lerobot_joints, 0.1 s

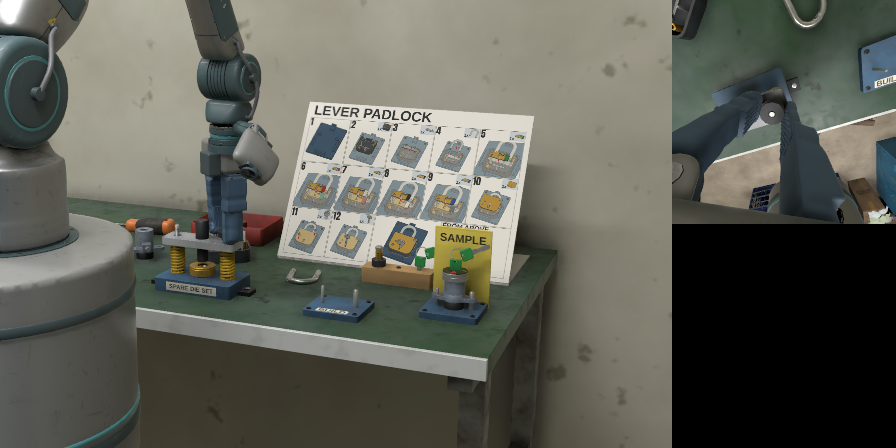R joints -4 37 118 0 25 -151, 502 30 100, 0 0 -100, -43 -90 0, 28. Torso joints 248. Base. Camera -743 -943 518, 82 51 -25, 53 -85 1
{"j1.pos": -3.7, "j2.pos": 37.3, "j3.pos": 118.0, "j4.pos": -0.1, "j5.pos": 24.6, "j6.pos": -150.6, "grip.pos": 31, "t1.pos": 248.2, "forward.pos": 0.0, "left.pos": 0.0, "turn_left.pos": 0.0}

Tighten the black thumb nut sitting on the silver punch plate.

{"j1.pos": -4.2, "j2.pos": 37.0, "j3.pos": 118.8, "j4.pos": 0.0, "j5.pos": 24.2, "j6.pos": -125.2, "grip.pos": 26, "t1.pos": 248.2, "forward.pos": 0.0, "left.pos": 0.0, "turn_left.pos": 0.0}
